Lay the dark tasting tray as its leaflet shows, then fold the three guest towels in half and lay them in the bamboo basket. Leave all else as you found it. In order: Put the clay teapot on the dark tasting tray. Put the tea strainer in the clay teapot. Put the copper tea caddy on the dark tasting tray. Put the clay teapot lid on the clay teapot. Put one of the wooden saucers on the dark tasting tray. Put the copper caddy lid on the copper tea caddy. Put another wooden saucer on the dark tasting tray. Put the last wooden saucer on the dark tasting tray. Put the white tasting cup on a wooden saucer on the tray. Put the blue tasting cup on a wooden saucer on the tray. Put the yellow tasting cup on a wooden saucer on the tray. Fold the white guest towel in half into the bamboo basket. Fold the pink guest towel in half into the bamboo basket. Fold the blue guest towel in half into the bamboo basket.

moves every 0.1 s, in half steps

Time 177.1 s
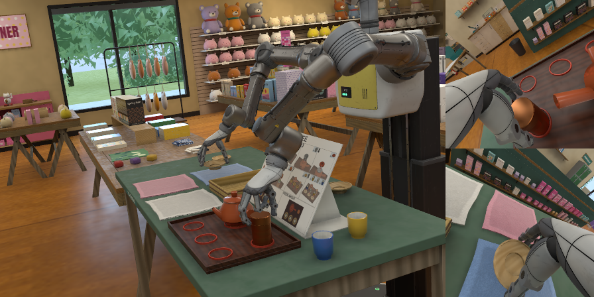C512 R474623769498600500400498506096t509493634i525608636m506603635r489602631e550514811 L511619577500600500585500553077t511496634i526403635m507403635r489457571e575506546

R488480462500492500500t498506501 L504450498
R483474446500488500500t498506501m501494500 L505428496500498500500
R480470437501486502500t498506501 L511418495500496500500
R478468433501486502500t498506501 L520414491500494500500
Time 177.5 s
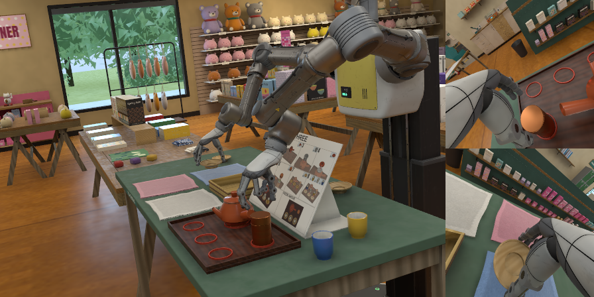C512 R470619758498600499400498498096t509493634i525608636m507603635r489602631e547514809 L511605577499600500584501554077t511496634i526403635m507402635r489457571e580496544

R477468431500488500500t498506501 L531416487499492498500
R479468431500486500500t498506501 L538420482501490497500e545442489
R479470431501486502500t498506501 L541424480502488499500e548446490
R481474430501488502500t498506501m499494500 L543424479500486500500
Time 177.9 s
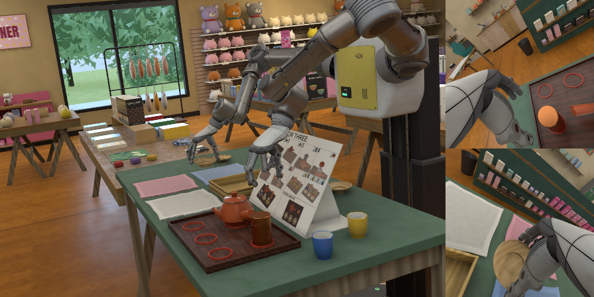C512 R464613744498600499401498487096t509493634i525608636m507603635r489602631e540516805 L518588573499600500580501560077t511496634i526403635m507402635r489457571e590484541

R484478426500488500500t498506501 L546424480499486498500
R487484425500488500500t498506501 L549426481501486497500
R489488424500490500500t498506501e458516463 L552428484501486497500
R491492423501490502500t498506501e457518462 L559434490499484498500
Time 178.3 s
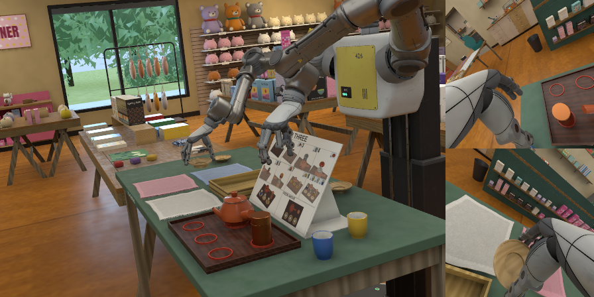C512 R461610728499600499402499479096t509493634i525608636m507603635r489602631e533519799 L528572570499600500573500568077t511496634i526403635m507402635r489457571e604475538

R491494423501490502500t498506501e457520460 L566442498499482498500
R494494424500492500500t498506501e458520457 L575452507500480500500
R493494423498492501500t498506501 L579456512500478500500
R493496423499490503500t498506501 L580462514499478498500
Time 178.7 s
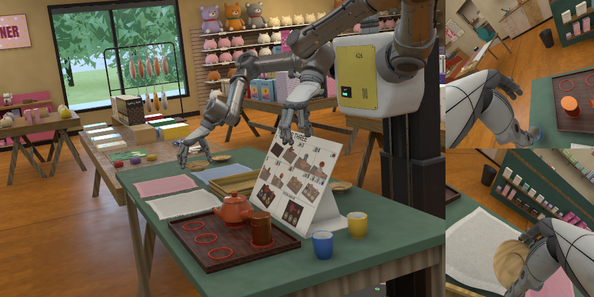C512 R458609711498600499404498473096t509493634i525608636m507603635r489602631e524523790 L543561571498600500562501578077t511496634i526403635m507402635r489457571e616469537

R494496424501490502500t498506501 L574466514501480497500
R494494424500490500500t498506501 L557474511501486497500
R493494423500492500500t498506501 L537484506499490498500
R491496423500492500500t498506501e461510440 L519492503
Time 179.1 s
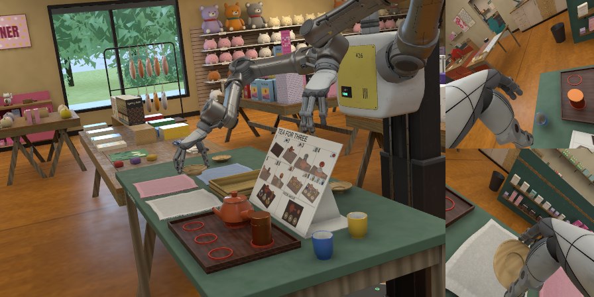C512 R456608695499600499406498466096t509493634i525608636m507603635r489602631e517527780 L555555573499600500553501585077t511496634i526403635m507402635r489457571e623467537

R491494423498490501500t498506501 Le496492506
R493494423499490503500t498506501
R494494424501490502500t498506501
R494496424500490500500t498506501
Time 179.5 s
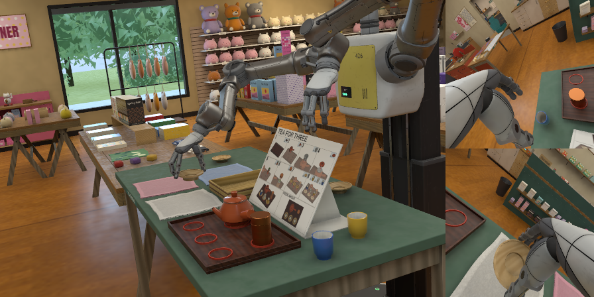C512 R454608678498600499409498459096t509493634i525608636m507603635r489602631e510529768 L556555573499600500553501585077t511496634i526403635m507402635r489457571e623466537

R494494424498492501500t498506501
R494494424499492503500t498506501
R494496424501492502500t498506501
R494494424500490500500t498506501
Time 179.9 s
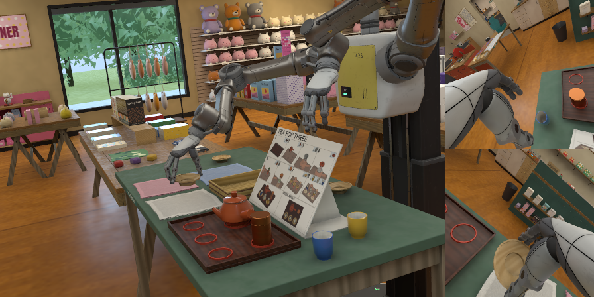C512 R452608661498600499412498453096t509493634i525608636m507603635r489602631e505531755 L556555573499600500553501585077t511496634i526403635m507402635r489457571e623466537

R496496425500490500500t498506501e483504429
R501496426499492503500t498506501e485504430
R507496425t498506501e488506431
R514496426498498501500t498506501
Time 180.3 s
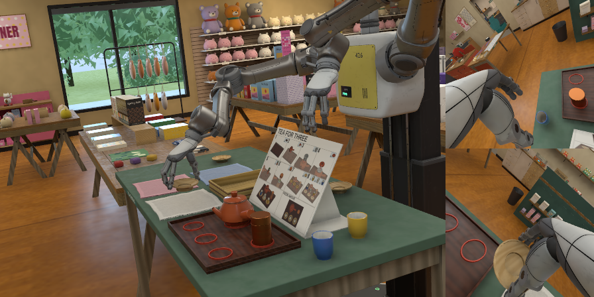C512 R451607645498600499414498448096t509493634i525608636m507603635r489602631e501532740 L556555573499600500553500585077t511496634i526403635m507402635r489457571e622466537

R521496426500498500500t498506501
R526496428t498506501
R528498429t498506501
R530498428t498506501
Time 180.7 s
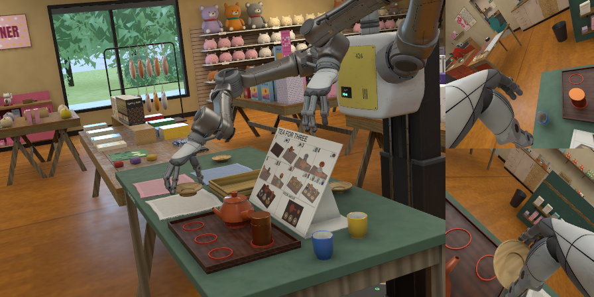C512 R456607628499600499415498447096t509493634i525608636m507603635r489602631e501534727 L556555573499600500553501585077t511496634i526403635m507402635r489457571e623466537

R528498429t498506501e505506435
R529498431t498506501e506502432
R528498429t498506501
R528498429t498506501
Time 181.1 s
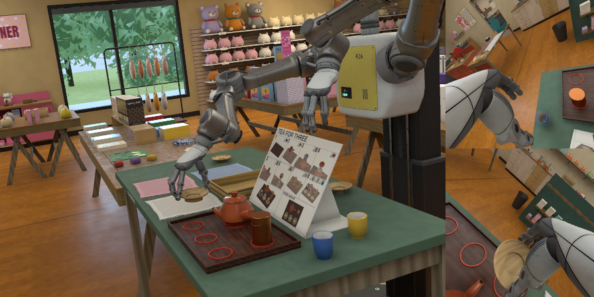C512 R462607613499600499415499448096t509493634i525608636m507603635r489602631e502536712 L556555573499600500553501585077t511496634i526403635m507402635r489457571e623466537

R527498430t498506501
R527504432t498506501
R528516438t498506501e523516431
R521538452t498506501
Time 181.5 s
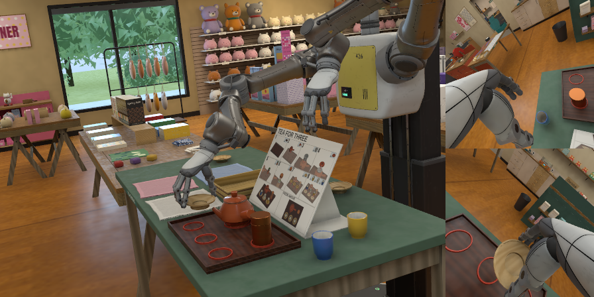C512 R467609597499600499415499448096t509493634i525608636m507603635r489602631e506538698 L556555573499600500553501585077t511496634i526403635m507402635r489457571e623466537

R513556468t498506501
R508570488t498506501
R504568498t498506501
R502554504t498506501
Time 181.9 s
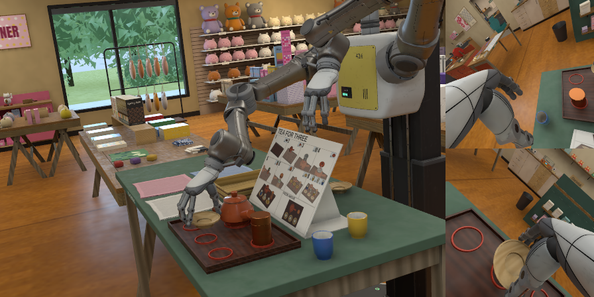C512 R469623592499600499415499447096t509493634i525608636m507603635r489602631e511548691 L556555573499600500553500585077t511496634i526403635m507402635r489457571e623466538

R501532506t498506501
R502512504t498506501
R502502504t498506501
Rt498506501
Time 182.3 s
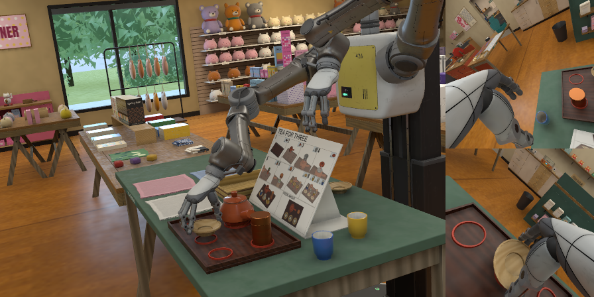C512 R469628592498600499415498447096t509493634i525608636m507603635r489602631e512551690 L556555573499600500553500585077t511496634i526403635m507402635r489457571e623466537

Rt498506501
Rt498506501
Rt498506501
R501498506t498506501e500496496 L501498506
Rt498506501e501496497 L501496506
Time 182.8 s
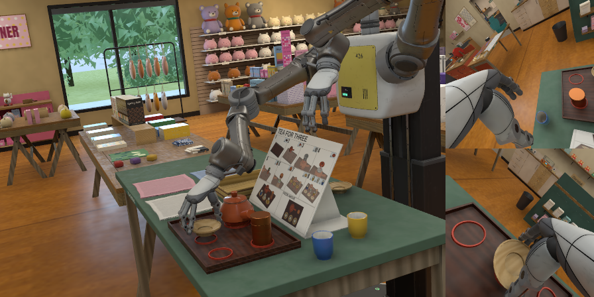C512 R469628593498600499415498448096t509493634i525608636m507603635r489602631e512551691 L556555573499600500553500585077t511496634i526403635m507402635r489457571e622466538

R501496506t498506501 L501496506
Rt498506501
Rt498506501
R503498501t498506501
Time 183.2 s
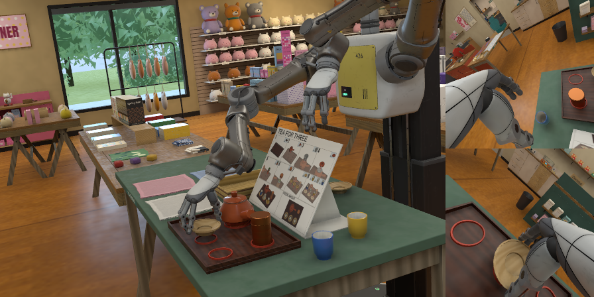C512 R469628593498600499415498448096t509493634i525608636m507603635r489602631e512550691 L556555573499600500553500585077t511496634i526403635m507402635r489457571e622466538

R503500501t498506501
R502504504t498506501
R502508504t498506501
R502512504t498506501
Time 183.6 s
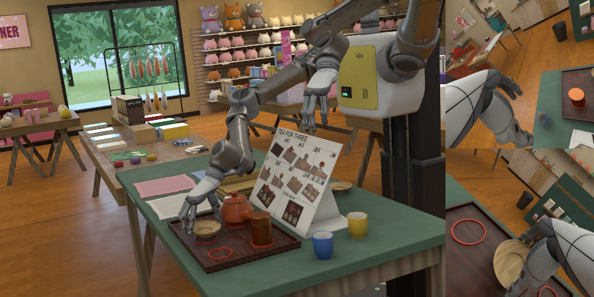C512 R469629593498600499415498447096t509493634i525608636m507603635r489602631e512551691 L556555573499600500553500585077t511496634i526403635m507402635r489457571e622466538

R500510504t498506501
R500506504t498506501
R502502504t498506501
Rt498506501
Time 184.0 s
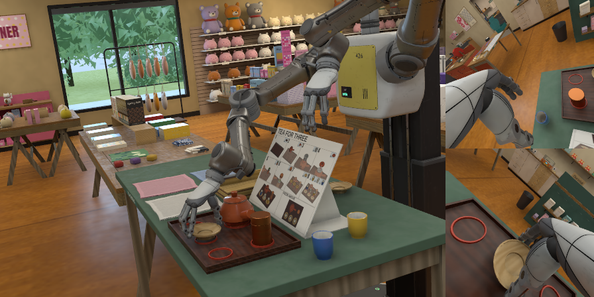C512 R468631594498600499415498448096t509493634i525608636m507603635r489602631e513553690 L556555573499600500553500585077t511496634i526403635m507402635r489457571e622466538

Rt498506501
Rt498506501
Rt498506501
R501498502t498506501
R501500502t498506501
R503502503t498506501
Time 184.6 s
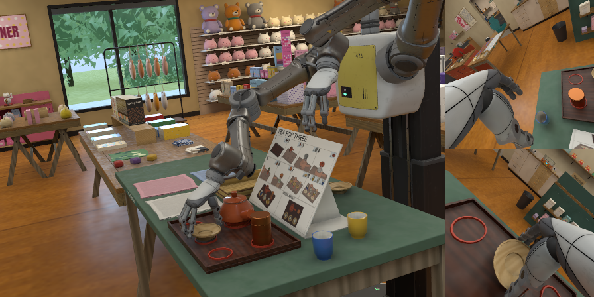C512 R468631593498600499415498448096t509493634i525608636m507603635r489602631e513553690 L556555573499600500553500585077t511496634i526403635m507402635r489457571e622466538

R503502503t498506501
R502502504t498506501
R501502502t498506501
R501502502t498506501
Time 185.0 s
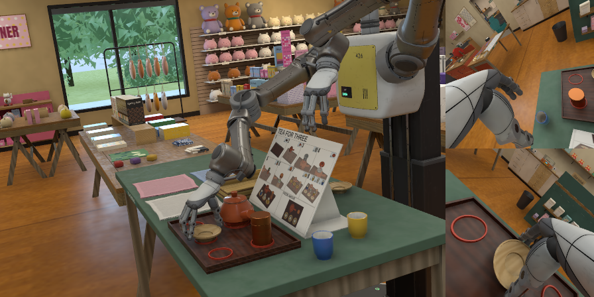C512 R468632593498600499415498448096t509493634i525608636m507603635r489602631e513554690 L556555573499600500553500585077t511496634i526403635m507402635r489457571e622466538

R502502504t498506501
R502502504t498506501
R502502504t498506501
R503502503t498506501
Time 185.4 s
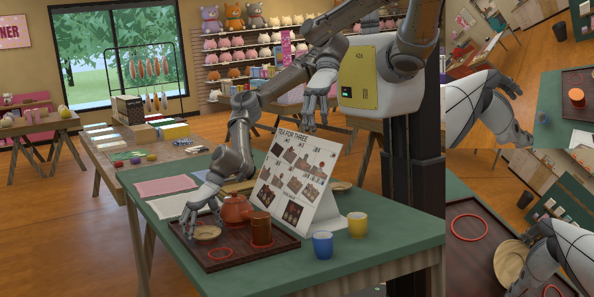C512 R468633594498600499415498448096t509493634i525608636m507603635r489602631e514554690 L556555573499600500553500585077t511496634i526403635m507402635r489457571e622466538

R503502503t498506501
R501502502t498506501
Rt498506501
Rt498506501
R502498504t498506501
Rt498506501
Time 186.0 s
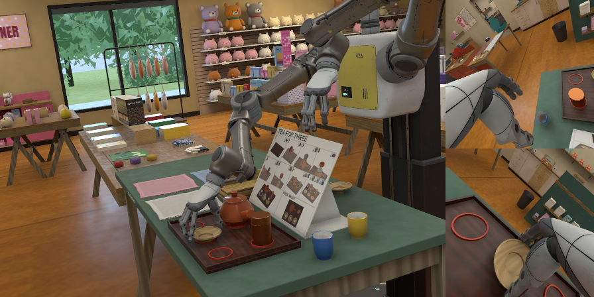C512 R469634593498600499415498447096t509493634i525608636m506603635r489602631e514555690 L556555573499600500553500585077t511496634i526403635m507402635r489457571e622466538

Rt498506501
Rt499503500m500497500
Rt500501500m500501500
Rt500499500i500501500r500501500
Rm500501500
Rt500499500i500502499m500501500r500502500
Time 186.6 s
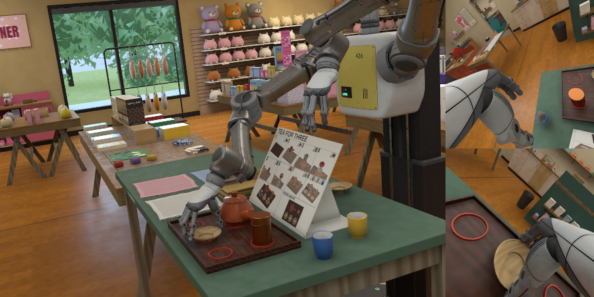C512 R468634593498600499415498448099t509492633i525608636m506605635r489602631e514555690 L556555573499600500553500585077t511496634i526403635m507402635r489457571e622466538

Rt500499500i500503499m500501500r500502500
Rt499496498i500509496m500505500r500506500
Rt499494497i500511495m500510499r500509500
Rt500496498i500509496m500511498r500512498
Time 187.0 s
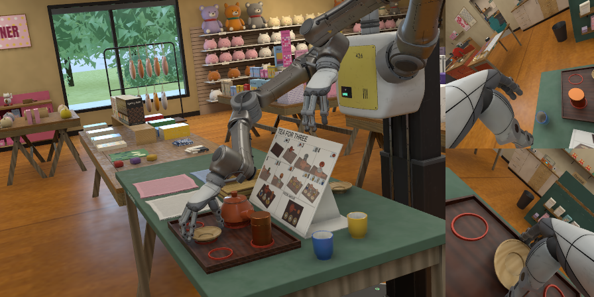C512 R469634593498600499415498448104t508487631i524613635m507612635r489610631e514555690 L556555573499600500553500585077t511496634i526403635m507402635r489457571e622466538

Ri500506497m500507498
hold
Ri501503498
Ri501504498
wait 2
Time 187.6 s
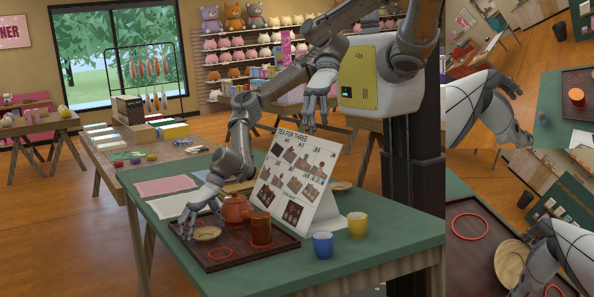C512 R468634593498600499415498448104t508486631i525612635m507617633r489617629e514555690 L556555573499600500553500585077t511496634i526403635m507402635r489457571e622466538

R502474504
R502448504e483466505
R501424502e478450505
R500410504e478446509
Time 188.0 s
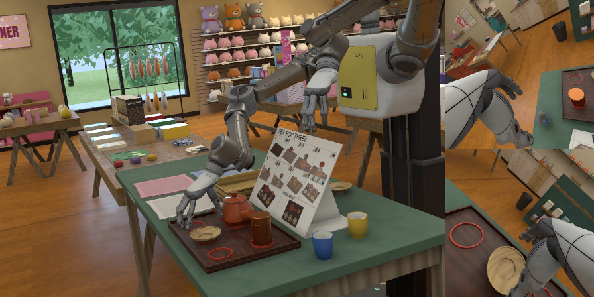C512 R468625594498600499415498448104t508486631i525612635m507617633r489617629e510548692 L556555573499600500553500585077t511496634i526403635m507402635r489457571e622466538

R497408519e475444522
R492418538
R481446562
R474472583
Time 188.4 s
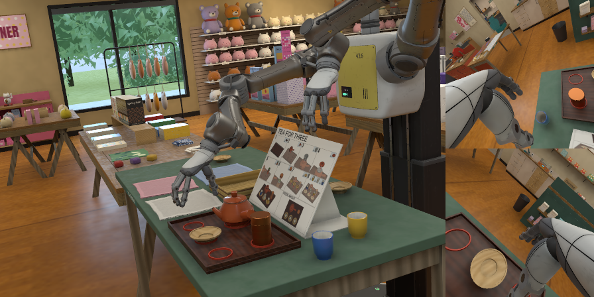C512 R466609600498600499415497448104t508486631i525613635m507617633r489617629e505538702 L556555573499600500553500585077t511496634i526403635m507402635r489457571e622466538

R473490594499502498500e479486579
R471496595
R471498595502502499500
R472498592
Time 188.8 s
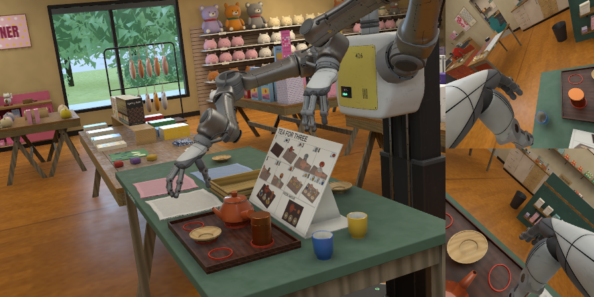C512 R459607623498600499414497449104t508486631i525613635m507617633r489617629e501536720 L556555573499600500553500585077t511496634i526403635m507402635r489457571e622466538

R471496591e497486573
R472498592499502498500e498482572
R473498594
R473498594502502499500
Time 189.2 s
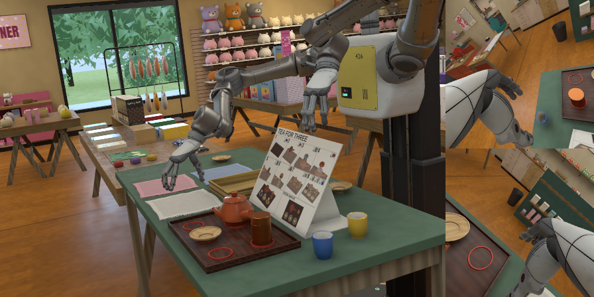C512 R453607642498600498414497450104t508486631i525613635m507617633r489617629e501533737 L556555573499600500553500585077t511496634i526403635m507402635r489457571e622466538

R479498594502504499500
R486500593500506500500
R494500594500510500500e517490569
R504500596500514500500e518486568
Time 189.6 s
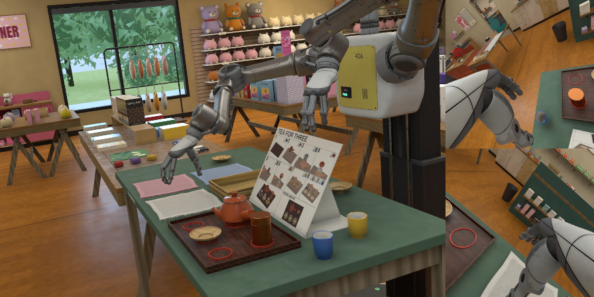C512 R450607663498600499411497455104t508486631i525613635m507617633r489617629e504531753 L556555573499600500553500585077t511496634i526403635m507402635r489457571e622466538

R509500596499514498500
R512502595501514497500
R512500595502516499500
R514502594500516500500
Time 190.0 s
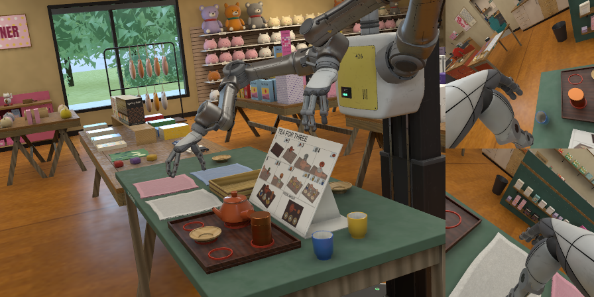C512 R453607680498600499407498464104t508486631i525613635m507617633r489617629e510529769 L556555574499600500553500585077t511496634i526403635m507402635r489457571e622466538

R514502594500516500500
R512500595502514499500e533482556
R512500595502514499500e534476553
R514500594499516498500e535480550
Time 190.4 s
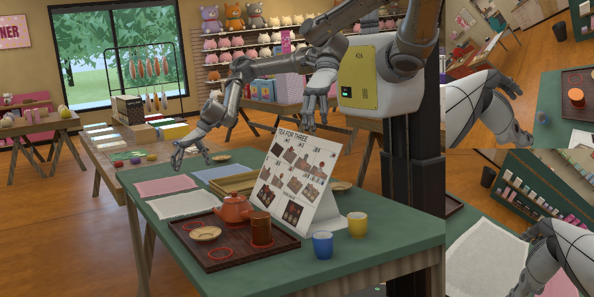C512 R455608701498600499403497474104t508486631i525613635m507617633r489617629e518525783 L556555574499600500553500585077t511496634i526403635m507402635r489457571e622466538

R514502594499516498500e539482551
R514500594500516500500e540480548
R514500594500516500500
R513500592502514499500
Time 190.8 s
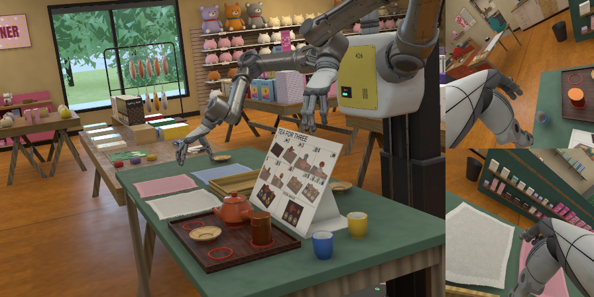C512 R458608724498600499401498488104t508486631i525613635m507617633r489617629e528521794 L556555574499600500553500585077t511496634i526403635m507402635r489457571e622466538

R512502593502514499500
R513500592500516500500
R513500592500516500500
R514500594500516500500
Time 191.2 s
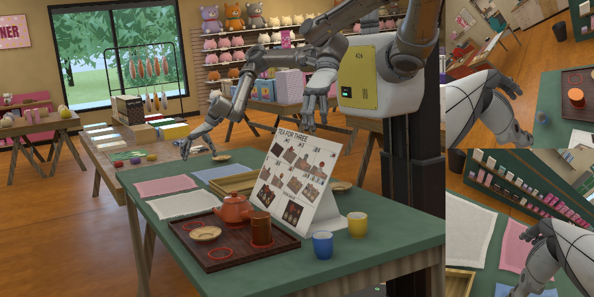C512 R461609744498600499400498499104t508486631i525613635m507617633r489617629e538516803 L556555574499600500553500585077t511496634i526403635m507402635r489457571e622466538

R514500594500516500500
R513500592500516500500
R513500592502516499500
R516502593502516499500
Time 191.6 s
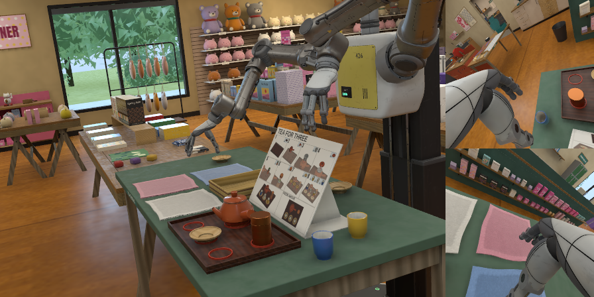C512 R463609765498600500401498511104t508486631i525613635m507617633r489617629e547510808 L556555574499600500553501585077t511496634i526403635m507402635r489457571e622466538

R516502593500518500500
R516502593500518500500
R518504592500520500500
R520506592500522500500
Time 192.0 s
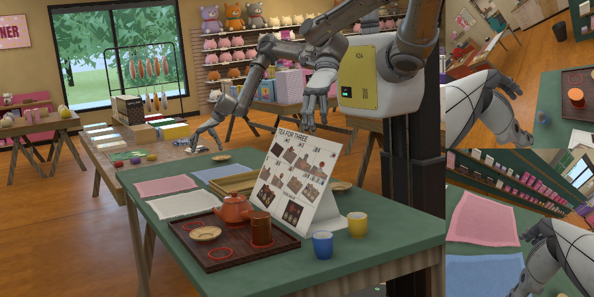C512 R467611785498600500403498525104t508486631i525613635m507617633r489617629e553505811 L556555574499600500553501585077t511496634i526403635m507402635r489457571e622466538

R520506592500522500500
R520504592502522499500
R519504590503522501500
R518504592501522502500
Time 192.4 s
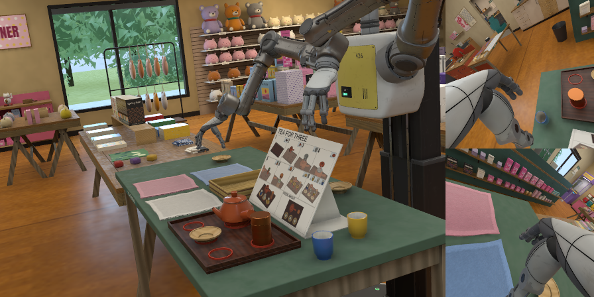C512 R471612805498600500409498541104t508486631i525613635m507617633r489617629e557502812 L556555574499600500553501585077t511496634i526403635m507402635r489457571e622466538

R518506592500522500500
R520506592500522500500
R520506592502522499500
R520504592502522499500
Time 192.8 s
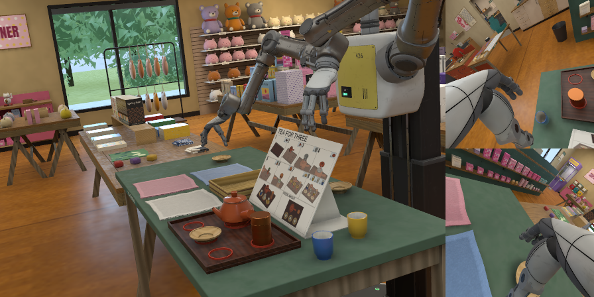C512 R474614825499600500417499555104t508486631i525613635m507617633r489617629e559502813 L556555574499600500553501585077t511496634i526403635m507402635r489457571e622466538

R520504592501522502500
R519508590501522502500
R518526582502520499500
R514540568502518499500e480538498
